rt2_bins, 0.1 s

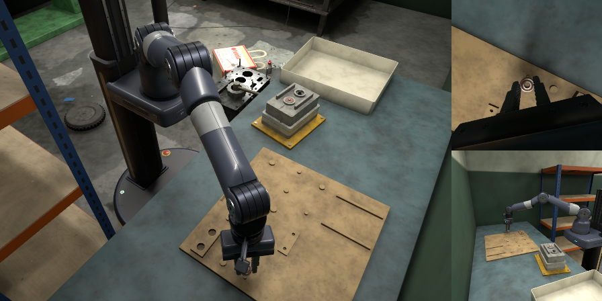R 654 -367 61, 11 -11 -99, -74 -68 -1, 26. Base. Camera 800 -662 811, -39 56 -73, 82 58 0

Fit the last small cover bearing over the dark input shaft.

0 125 141 139 128 128 128 255 128 128 128
